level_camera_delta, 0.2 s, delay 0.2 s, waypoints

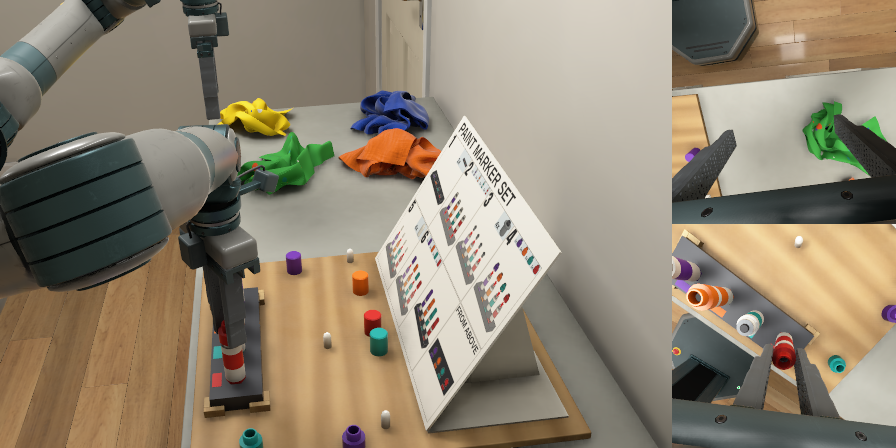R -168 624 797, 0 100 0, 58 0 -82, 28. L -255 502 1347, 0 100 0, -16 0 99, 128. Camera 746, -2 50 86, 100 4 0

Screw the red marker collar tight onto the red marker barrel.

R500500499500623500472 L500500500500500500500
